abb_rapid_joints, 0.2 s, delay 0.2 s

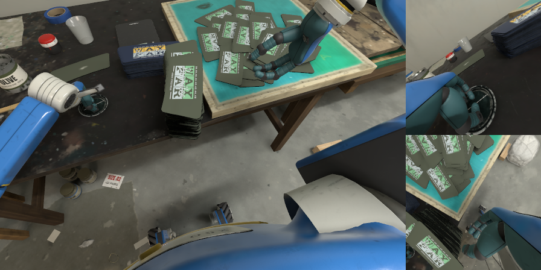R joints 11 74 16 127 109 -97 148, 412 -255 236, 20 88 -42, -9 -41 -91, 27, tips 15 26 125, 21 68 125, 4 68 125. L joints 36 41 -36 98 24 -75 63, 645 190 1, 8 -12 -99, -96 -28 -5, 4, tips 18 -34 106, 18 -61 108, 7 -44 70. Torso joints 485. Base. Head -19 59. Camera 117 -23 520, 48 -17 -86, -33 -94 0
T_ROB_R: MoveAbsJ [10.6,74.0,15.8,126.6,109.2,-96.8,148.0], vmax, fine, tool0;
T_ROB_R: g_MoveTo 27.0;
T_ROB_R: Set_thumb [14.8,25.8,124.6];
T_ROB_R: Set_index [21.0,67.6,125.5];
T_ROB_R: Set_middle [4.2,68.0,125.1];
T_ROB_L: MoveAbsJ [35.5,41.1,-35.7,98.4,23.8,-74.6,63.3], vmax, fine, tool0;
T_ROB_L: g_MoveTo 3.7;
T_ROB_L: Set_thumb [17.5,-33.6,106.1];
T_ROB_L: Set_index [18.3,-60.5,107.7];
T_ROB_L: Set_middle [6.7,-44.1,69.9];
Set_torso [485.2];
Set_base [0.0,0.0,0.0];
Set_head [-19.2,59.1];

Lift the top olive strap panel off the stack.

T_ROB_R: g_MoveTo 26.7;
T_ROB_R: Set_thumb [14.7,26.0,124.7];
T_ROB_R: Set_index [21.0,67.7,125.4];
T_ROB_R: Set_middle [4.2,68.3,125.7];
T_ROB_L: MoveAbsJ [35.7,41.2,-35.6,98.6,24.0,-74.9,63.2], vmax, fine, tool0;
T_ROB_L: g_MoveTo 3.9;
T_ROB_L: Set_thumb [17.6,-33.6,105.9];
T_ROB_L: Set_index [18.3,-60.7,107.6];
T_ROB_L: Set_middle [5.7,-43.2,74.3];
